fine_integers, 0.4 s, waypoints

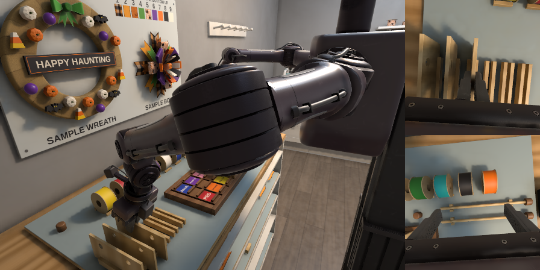R 604 -292 214, 37 0 -93, 0 -100 0, 110. L 491 393 79, 34 0 -94, -1 -100 0, 5. Base. Camera 72 709 527, 47 -80 -37, -87 -50 -3
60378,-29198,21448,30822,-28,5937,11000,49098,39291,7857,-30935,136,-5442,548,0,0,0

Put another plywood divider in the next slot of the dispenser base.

60355,-29196,21466,30824,-31,5944,11000,48993,37109,13073,-30941,131,-5458,0,-3,0,-2
